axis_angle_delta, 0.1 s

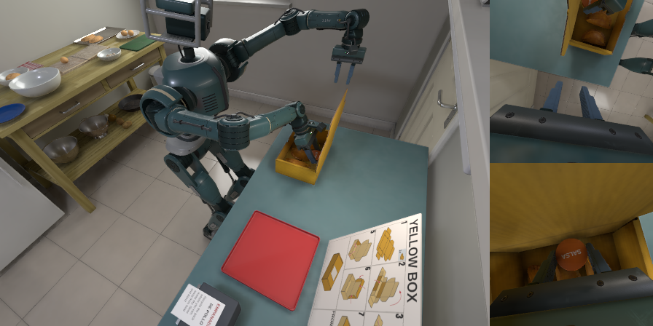R 542 11 54, 50 -1 -87, -2 -100 0, 54. L 548 260 249, 1 -14 -99, -100 -2 -1, 34. Base. Camera 649 -699 755, -36 58 -73, 89 46 -7

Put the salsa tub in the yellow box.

right position: 0.0 0.0 -1.9; rotation: 0.94 0.34 0.08 0.2; gripper: 5.3
left position: 0.0 0.0 0.0
base: 0.0 0.0 0.0
